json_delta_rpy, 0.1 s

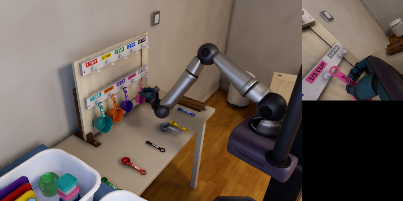R 719 112 165, 97 18 -14, 18 -98 0, 12, tips 15 33 125, 22 60 125, 6 60 125, -10 43 56, -22 42 51. Base. Camera -231 987 904, 60 -60 -52, -70 -71 1

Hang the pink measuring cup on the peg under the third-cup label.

{"arm": {"position": {"x": 4.9, "y": 0.9, "z": 0.4}, "grip": 0.00}}
